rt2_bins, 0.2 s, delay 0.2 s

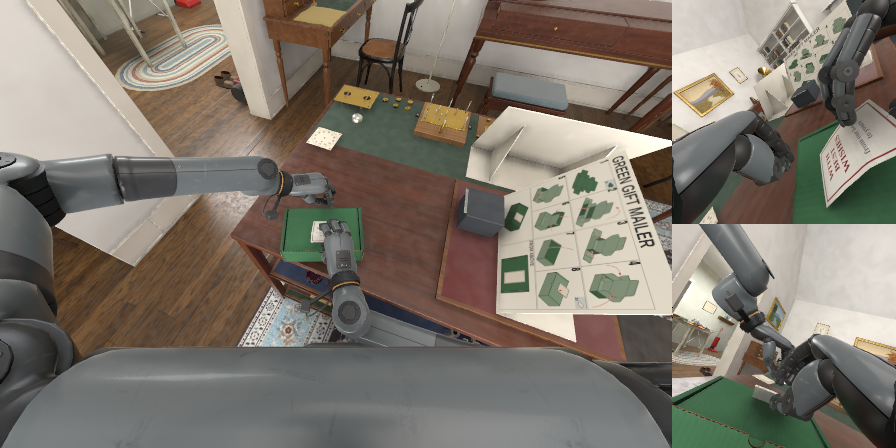R 418 29 938, 72 28 -63, 67 -8 73, 23, tips 17 26 124, 25 66 125, 6 66 125, -14 67 121. L 537 27 922, 11 -36 -93, -28 88 -37, 0, tips 16 -48 120, 24 -53 125, 6 -51 125, -13 -51 121. Base. Head 0 58. Camera 118 -1 1478, 53 0 -85, 0 -100 0

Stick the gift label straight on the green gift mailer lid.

0 133 129 122 128 128 128 195 128 128 128 128 128 128 128 128 128 128 128 128 125 130 130 128 128 126 255 128 128 128 128 128 128 128 128 128 128 128 128 128 128 128 128 128
